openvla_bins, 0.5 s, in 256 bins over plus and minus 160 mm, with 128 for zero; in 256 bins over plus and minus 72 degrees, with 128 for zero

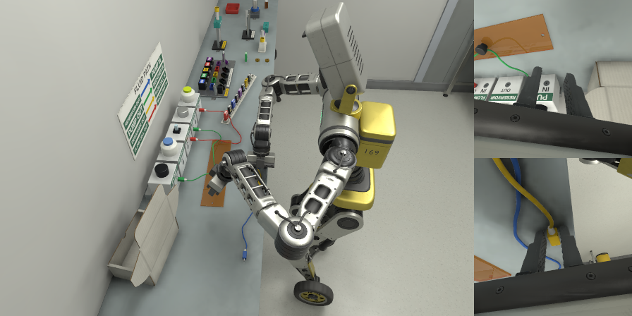R 93 95 1331, -2 92 38, 99 7 -11, 21. L -77 106 1129, -34 47 81, -51 63 -58, 32. Base. Camera 1047, -3 -69 -72

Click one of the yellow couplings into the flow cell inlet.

128 128 128 128 128 128 0 128 128 128 128 128 128 74 128 128 128
